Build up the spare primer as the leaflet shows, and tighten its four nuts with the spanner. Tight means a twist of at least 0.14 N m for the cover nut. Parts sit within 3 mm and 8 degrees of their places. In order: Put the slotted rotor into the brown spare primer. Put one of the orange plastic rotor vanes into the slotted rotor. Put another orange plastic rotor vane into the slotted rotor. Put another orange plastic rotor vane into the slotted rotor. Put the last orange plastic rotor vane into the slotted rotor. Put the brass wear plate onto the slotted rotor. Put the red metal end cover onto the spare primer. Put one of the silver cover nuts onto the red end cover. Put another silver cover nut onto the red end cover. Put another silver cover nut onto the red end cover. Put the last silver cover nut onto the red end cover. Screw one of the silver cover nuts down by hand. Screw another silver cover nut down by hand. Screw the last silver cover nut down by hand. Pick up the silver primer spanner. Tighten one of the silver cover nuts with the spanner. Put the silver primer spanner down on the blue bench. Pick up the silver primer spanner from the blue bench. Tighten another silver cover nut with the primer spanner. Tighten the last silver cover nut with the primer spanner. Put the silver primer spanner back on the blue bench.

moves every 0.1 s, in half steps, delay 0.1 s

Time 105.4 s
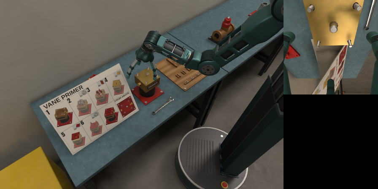C552 R494690439479597486514488402148t500416652i572542653m428542652e570648409

R500500500
hold
R500488498500500502500t500506500i496497500m505497500
R502468498505496505500t500512500i491495500m510494500
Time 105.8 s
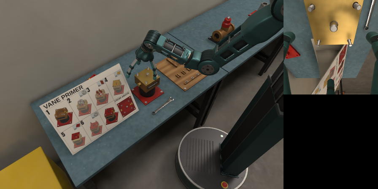C552 R494689438478597486514488402148t500418652i571541653m429541652e570648409

R505450483510492510500t500512500i490494500m510494500
R509436462515486517500t500509500i491495500m510494500
R515432440520482521500t500506500i491495500m510494500
R518436425521480525500t500504500i491495500m510494500
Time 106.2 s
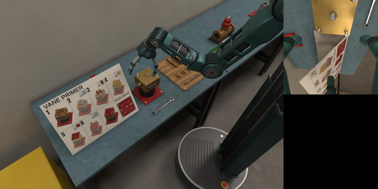C552 R496676431468595494524502403120t500431653i559534653m442533653e576651404

R519442417519480527500t500505500i491495500m510494500
R519444417517480527500t500507500i491495500m510494500
R519444419515480528500t500508500i491495500m510494500
R519444419515478528500t500508500i490494500m510494500
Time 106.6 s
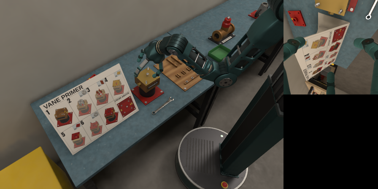C552 R500662412448585501536523410094t500440653i547527653m456526653e588656397

R520446421513480528500t500508500i490494500m510494500
R518450423511480528500t500508500i490494500m510494500
R514458436509484525500t500508500i490494500m510494500
R510470455505488517500t500509500i489494500m511494500
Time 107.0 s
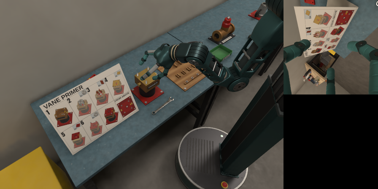C552 R503651397432574500542539418070t500450653i536521653m467519653e598658394

R505482475502492510500t500512500i489494500m509495500
Rt500512500i495497500m505497500
R500498498t500512500i495497500m503498500
Rt500509500i498499500
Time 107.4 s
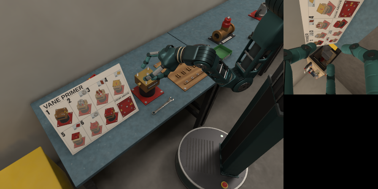C552 R504649394430572499543540419051t500462653i528516653m474515653e600658394

R500500500t500505498i489494497m509495497
Rt500502500i498499500m501500500
Rt500503499i497498499m502499499 B505500506
Rt500509498i491495496m508495497 B517500520
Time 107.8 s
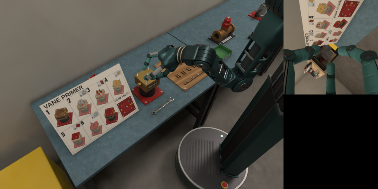C552 R503649394430572498543540419040t500468652i523513652m477513652e599658394

R496502499500500500500t500501501i502501501m497502501 B532501539
Rt500500501i504502501 B543502553
Rm493504502 B549503560
B548502557
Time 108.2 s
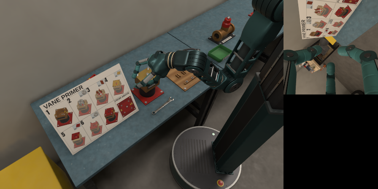C552 R487649378431572488554540426040t500471652i524514652m476514652e583658391

B539502546
B525501531
B512500513
R514492505 B512500500
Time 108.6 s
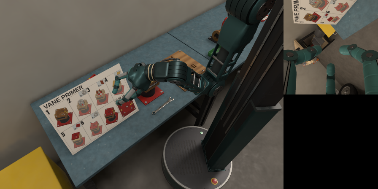C552 R476650365433572482562540432042t500471652i525514652m475515652e571658388

B524500498
B539500499
R480510499 B544500499
B538500499
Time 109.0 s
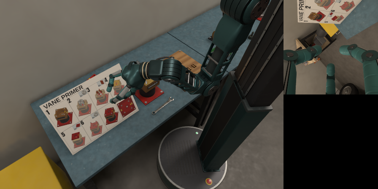C552 R464649365432571482561540432042t500471652i525514652m475515652e557658388

B523500500
B507500498
B501500491
B503500481
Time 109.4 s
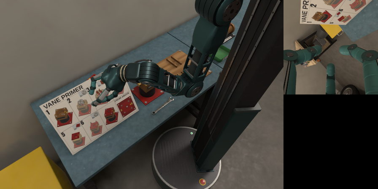C552 R456650366433572482560540431042t500471652i525514652m475515652e551658388

B507500470
B511500460
B515500451
R488506502 B517499443
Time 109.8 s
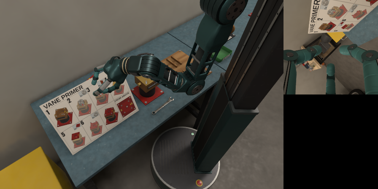C552 R448650382431572492551540424042t500471652i525514652m475515652e546658391

B518499436
R513494505 B519499431
B520499426
B521499421
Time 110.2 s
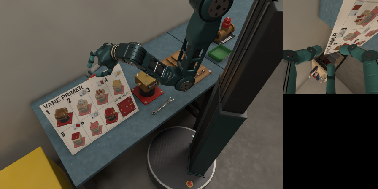C552 R443649407430571504536540416042t500471652i525514652m475515652e538658398

B522498419
R494502502500502500500 B523498418
B523498420
B522498422
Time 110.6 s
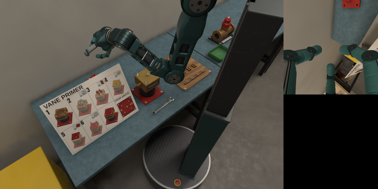C552 R439650441434572522514540409042t500471652i525514652m475515652e531658409

R504498500 B520498425
B519499430
B518499437
B516499442
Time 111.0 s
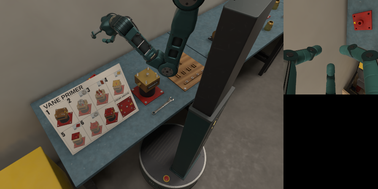C552 R444649470440571535494540409042t500471652i525514652m475515652e527658419

B514499449
R501498499 B512499459
B509499469
B506499479
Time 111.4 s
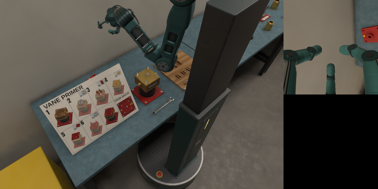C552 R450649487445572543482540410042t500471652i525514652m475515652e525658426

R500500497500498500500 B503500489
R498500496
hold
hold
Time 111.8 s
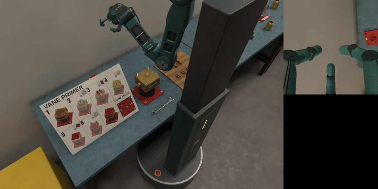C552 R451649489445572543481540410042t500471652i525514652m475515652e525658427

hold
hold
R488512493498494496500
R476526482494488492500
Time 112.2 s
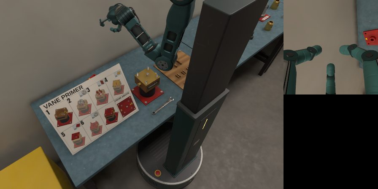C552 R450650488445572542483540410042t500471652i525514652m475515652e525658427

R462542474490480487500
R450556466488474483500
R445562462488472480500
R444564461489472478500
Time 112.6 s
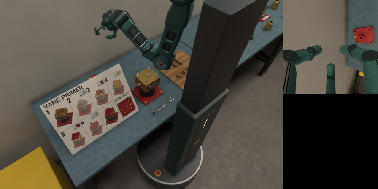C552 R441662481449582527503533406042t500471652i525514652m475515652e521658428

R444564461489470478500
R445568462489470478500
R448572465492472478500
R452574468495470478500
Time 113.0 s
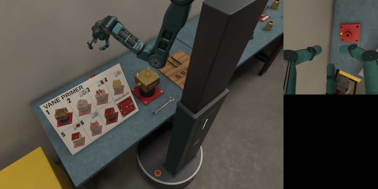C552 R429677473460591511529524407042t500471652i525514652m475515652e514656430

R457578470495470478500
R462582474496472476500
R467586478496472476500
R471588481498470477500
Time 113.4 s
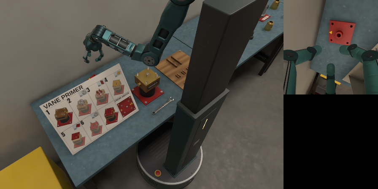C552 R421695466476597501552514416042t500471652i525514652m475515652e506654432

R477590486501470477500
R483590489504472477500
R489584491502474478500
R494576495503476481500
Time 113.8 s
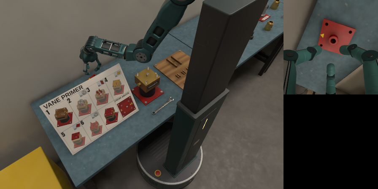C552 R417714464493600499570504429042t500471652i525514652m475515652e497649434

R497560497503484487500
R500542500502490494500
R503522500500496497500
R503506500
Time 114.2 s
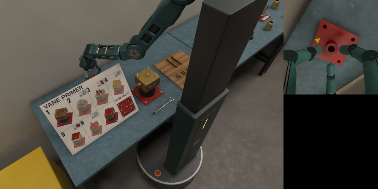C552 R417724463500600500576500436042t500471652i525514652m475515652e491646435

hold
hold
R500518500
R502534501
R500538503
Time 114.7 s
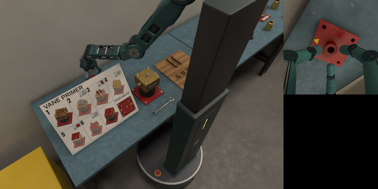C552 R417727463500600499576499435042t500471652i525514652m475515652e489645436

R499530502
R500518500
hold
hold
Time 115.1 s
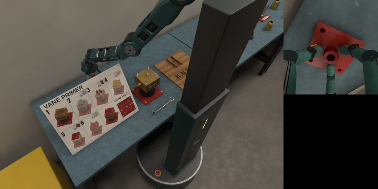C552 R417732464500600499576499435042t500471652i525514652m475515652e487643437

hold
Rt500505500i496498500m504498500
hold
Rt500505500i496498500m504498500
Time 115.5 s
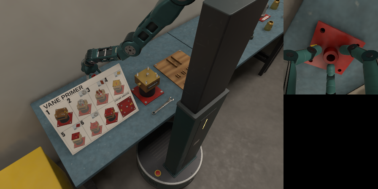C552 R417732464500600500576500435039t500473652i524514652m476514652e487643437

Rt500505500i496498500m504498500
Rt500505500i496498500m504498500
Rt500505500i496498500m504498500
Rt500499500i500500499m504498500
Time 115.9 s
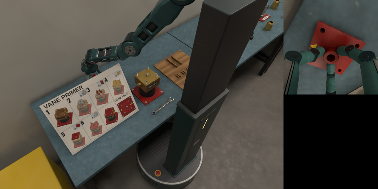C552 R417732464500600500576500435029t500478653i520512653m480511653e487643437

Rt500505498i493496497m506497497
Rt500515493i482490491m517490491
Rt500519491i478487488m520488488
hold
Rt500519491i477487487m522487487
Rt500521489i475485484m525486484
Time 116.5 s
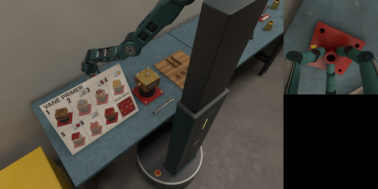C552 R417732464500600500576499435026t500479652i518511652m482510652e487643436

Rt500517492i480488489m519489489
hold
hold
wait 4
R502488501
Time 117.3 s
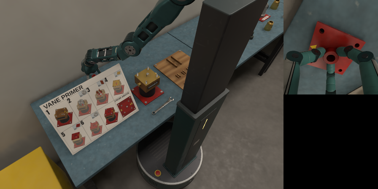C552 R417732464500600500576499435026t500479652i518511652m482510652e487643436

R503472503500504500500
R515460513502512501500
R534456528502524501500t500518492i479487488m520488488
R549460538500532500500t500520490i476485485m523486485
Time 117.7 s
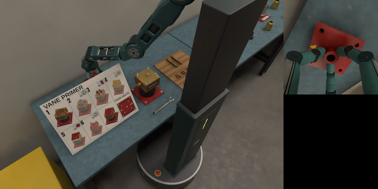C552 R422724468500600500568500426025t500479652i519511652m482510652e494648435

R554460542500536500500t500522489i474484483m526485483
R557460544500536500500t500523488i472483482m527484482
R555462543500538500500i473483482
R555462543500538497500i473483482
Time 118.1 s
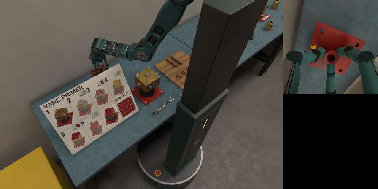C552 R433717476499600500548500412025t500479652i518511652m482510652e503652436

R555462543500536497500
R554462545500536500500
R555462543500538500500
R557460544501538498500
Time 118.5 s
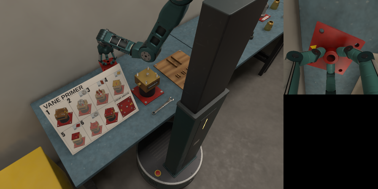C552 R445709485499600500521500402025t500479652i518511652m482510652e507653437

R555462543501536498500
R555464543500536497500
R555462543498536499500
R555462543500538500500
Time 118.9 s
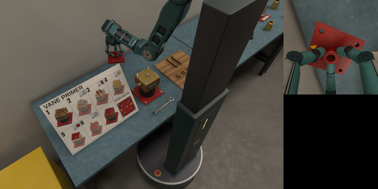C552 R457702495500600499494499400025t500479652i518511652m482510652e510653440

R555462543501538498500
R557462544501536498500
R555460546500536500500
R555462543500538500500
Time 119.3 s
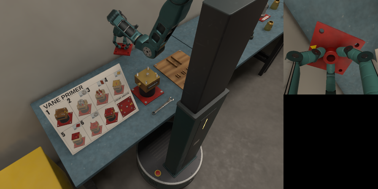C552 R469694505499600500467500406025t500479652i518511652m482510652e510653445

R555462543501538498500
R555462543500536497500
R554460545498536499500i473483482
R554462542500536500500i473483482
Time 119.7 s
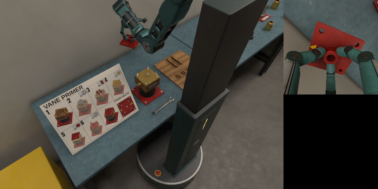C552 R481686514500600500442499419025t500479652i518511652m482510652e510650452

R549466538501532498500i473483482m526484482
R540472530501526498500i473483482m526484482
R531478523500520500500i473483482m526484482
R520484514500514500500i473483482m526484482
